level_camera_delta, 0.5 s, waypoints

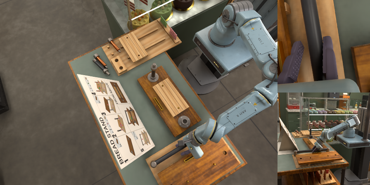R 156 811 -9, -61 73 -32, -49 -2 87, 33. Base. Camera 853, -5 95 32, 100 5 0

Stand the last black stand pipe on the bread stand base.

R506490508502501500501 B500500500
